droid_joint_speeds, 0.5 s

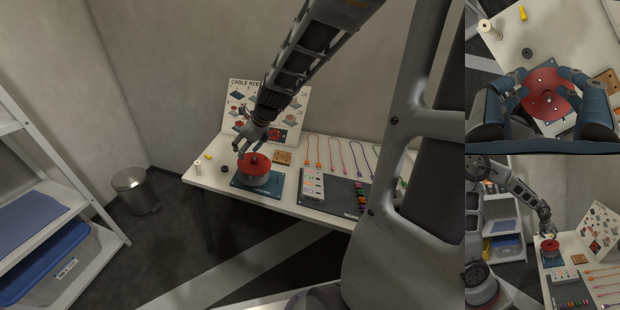R joints 0 12 124 23 26 40, 807 39 139, 33 17 -93, 50 -86 2, 48, tips 18 -32 146, 18 32 146, -18 32 146, -18 -32 146. Torso joints 331. Base. Head -10 39. Camera 321 175 514, 77 -13 -63, -17 -98 0

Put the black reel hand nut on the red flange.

[-0.34, 0.50, -0.59, -0.55, 0.48, 0.63, 0.62, 0.000, 0.000, 0.000, 0.000, 0.000, 0.000, 0.000, 0.000, 0.000, 0.000, 0.000, 0.000, 0.000, 0.000, 0.000, 0.000, 0.00, 0.00]
